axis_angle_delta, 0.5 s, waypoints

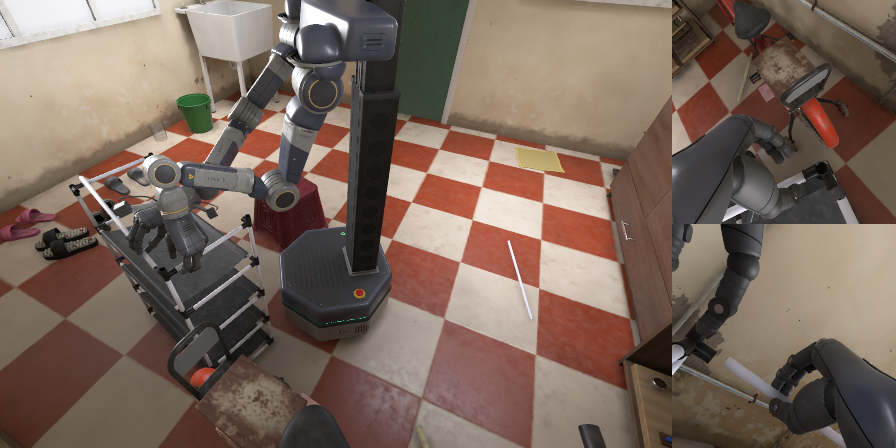R 574 290 741, 53 34 -77, 58 51 63, 7, tips 16 34 124, 24 57 125, 8 55 125, -10 43 56, -22 42 51. L 461 370 759, 38 -17 -91, 61 -69 39, 32, tips 15 -23 124, 23 -70 126, 6 -70 125, -10 -41 66, -21 -40 59. Base. Camera 179 984 1392, -14 -73 -67, -98 17 1

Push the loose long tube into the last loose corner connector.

right position: 0.0 0.0 0.0; gripper: 0.1; thumb: 0.0 2.1 -0.8; index: 0.0 -0.5 -0.2; middle: -0.2 -1.1 -0.6; ring: 0.0 0.0 0.0; little: 0.0 0.0 0.0
left position: 0.1 0.0 -0.3; rotation: 0.34 0.12 -0.93 0.1; gripper: 3.2; thumb: 0.0 0.1 0.1; ring: 0.0 0.0 0.0; little: 0.0 0.0 0.0
base: 0.0 0.0 0.0
